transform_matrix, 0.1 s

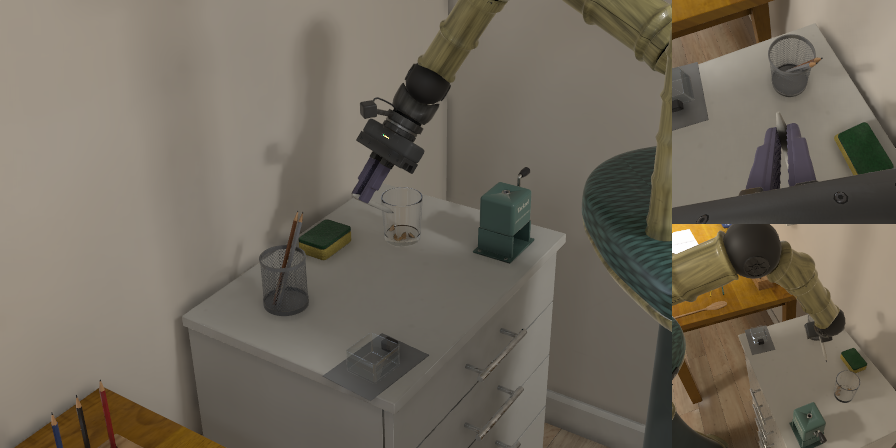R 462 447 181, -22 58 -79, 84 51 15, 9. Camera -1080 708 986, 87 -12 -48, -16 -99 -5
matrix: -0.489 0.845 -0.216 0.462 0.632 0.514 0.580 0.447 0.601 0.148 -0.786 0.181; gripper: 0.009

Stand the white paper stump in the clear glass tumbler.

matrix: -0.398 0.876 -0.272 0.493 0.563 0.467 0.682 0.429 0.724 0.118 -0.679 0.199; gripper: 0.007
